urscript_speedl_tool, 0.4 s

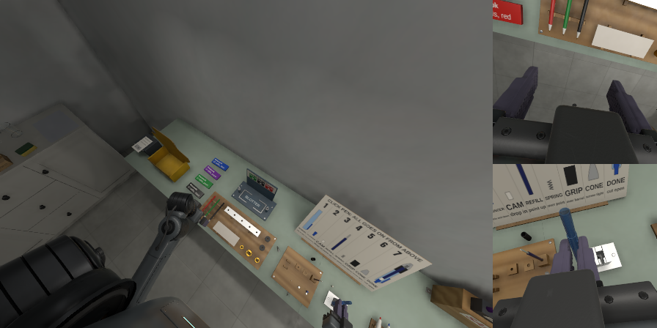R 366 826 -154, 54 64 56, 73 -2 -68, 11. L -223 758 167, 0 100 0, 84 0 -55, 94. Base. Camera 969, 0 86 50, 100 0 0

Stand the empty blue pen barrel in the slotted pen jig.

speedl(in_tool([-0.013, 0.090, 0.011, 0.02, 0.50, 0.04]), a=5) # right
rq_move(232) # right
speedl(in_tool([0.000, 0.000, 0.000, 0.00, 0.00, 0.00]), a=5) # left
rq_move(0) # left
set_base([0.000, 0.000, 0.000])
